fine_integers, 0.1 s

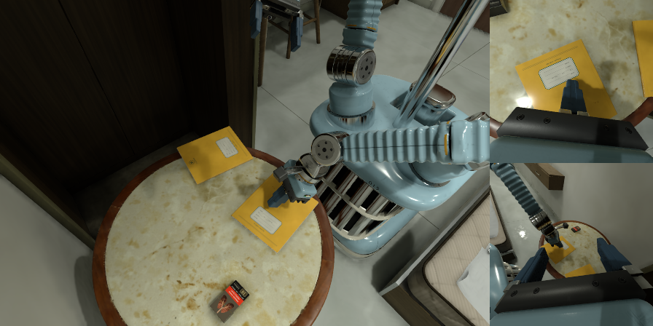R 386 -221 853, 60 68 -41, 79 -45 41, 94. L 534 -21 538, 47 -21 -86, -40 -91 0, 0. Camera 823 224 1218, -36 -47 -81, -79 62 0
38605,-22147,85319,-19635,-15080,-15703,9400,53354,-2130,53799,28613,-6030,7937,0

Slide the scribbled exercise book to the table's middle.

38599,-22149,85318,-19628,-15091,-15713,9400,53676,-2268,52401,28599,-6035,7957,93
